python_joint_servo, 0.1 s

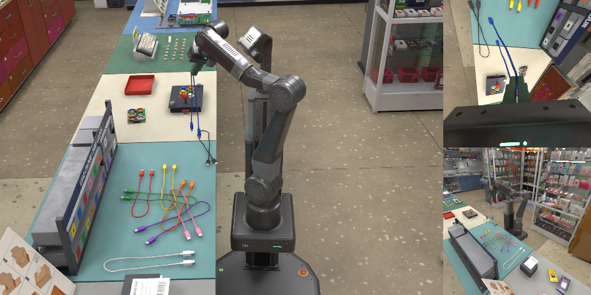R joints 121 -5 66 -1 86 -143, -193 -285 421, -29 -45 -85, 42 -85 31, 3. Torso joints 315. Base. Camera 1596 -13 1228, -83 -8 -54, -8 100 -3
arm.servo_j([2.115, -0.081, 1.150, -0.014, 1.508, -2.494])
arm.gripper.move(0.003)
torso.move(0.315)
base.move(0.000, 0.000, 0.000)

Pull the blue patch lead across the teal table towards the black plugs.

arm.gripper.move(0.000)
